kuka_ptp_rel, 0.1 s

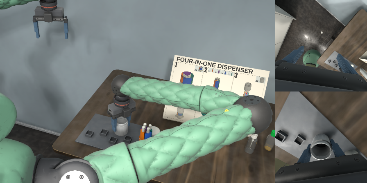R joints -47 108 42 132 95 -77 -157, 550 -376 790, 0 0 -100, 53 -85 0, 59. L joints 115 17 -92 81 -67 98 -114, 794 -74 1095, 0 0 -100, 0 -100 0, 110. Torso joints 449. Camera -445 -336 1661, 82 -8 -57, -6 -100 5

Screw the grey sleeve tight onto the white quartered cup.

R: PTP_REL {A1 0.11, A2 -0.08, A3 0.48, A4 -0.03, A5 0.39, A6 -0.45, A7 -0.08}
R: GRIP(48.9)
